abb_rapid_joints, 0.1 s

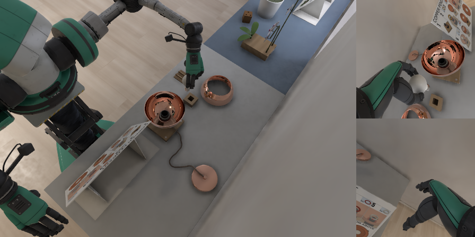R joints 118 66 -77 109 -97 89 -138, 500 -264 375, 1 1 -100, 100 0 1, 96, tips 15 -12 123, 21 106 124, 4 106 125, -13 107 122, -28 104 102. L joints 4 104 5 91 -50 65 131, 472 439 250, 0 1 -100, -71 71 1, 51, tips 15 -15 124, 24 -80 125, 6 -81 125, -10 -43 56, -22 -41 51. Torso joints 242. Base. Camera 790 -115 1100, -24 39 -89, 78 63 6
T_ROB_R: MoveAbsJ [117.6,66.1,-77.4,108.6,-97.2,89.2,-138.0], vmax, fine, tool0;
T_ROB_R: g_MoveTo 96.0;
T_ROB_R: Set_thumb [15.0,-12.0,123.1];
T_ROB_R: Set_index [21.1,105.6,124.2];
T_ROB_R: Set_middle [4.0,106.3,125.3];
T_ROB_R: Set_ring [-12.5,106.7,121.6];
T_ROB_R: Set_little [-28.1,104.4,102.2];
T_ROB_L: MoveAbsJ [4.3,103.6,5.0,90.7,-49.8,65.5,131.2], vmax, fine, tool0;
T_ROB_L: g_MoveTo 50.8;
T_ROB_L: Set_thumb [14.8,-14.5,124.3];
T_ROB_L: Set_index [23.7,-79.8,125.3];
T_ROB_L: Set_middle [6.4,-80.8,125.2];
T_ROB_L: Set_ring [-9.9,-42.8,56.0];
T_ROB_L: Set_little [-21.7,-41.3,50.8];
Set_torso [241.6];
Set_base [0.0,0.0,0.0];

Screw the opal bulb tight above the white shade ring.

T_ROB_R: Set_thumb [14.9,-12.0,123.1];
T_ROB_L: MoveAbsJ [5.6,107.8,6.6,96.0,-48.0,64.3,137.9], vmax, fine, tool0;
T_ROB_L: g_MoveTo 36.0;
T_ROB_L: Set_thumb [15.5,-32.6,121.4];
T_ROB_L: Set_index [22.7,-71.1,124.5];
T_ROB_L: Set_middle [6.5,-71.0,123.4];
T_ROB_L: Set_ring [-10.2,-42.2,56.3];
T_ROB_L: Set_little [-21.2,-40.9,51.6];
Set_base [0.0,0.1,0.0];
